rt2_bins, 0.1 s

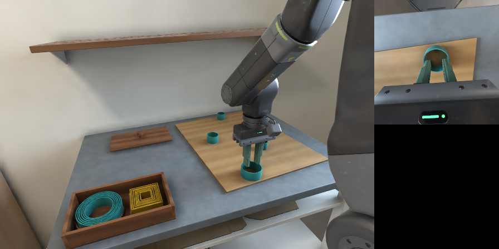R 411 -10 61, 0 0 -100, -1 100 0, 25. Base. Camera -43 304 437, 88 -23 -42, -28 -96 -5

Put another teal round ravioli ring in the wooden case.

0 128 128 125 128 128 128 197 128 128 128
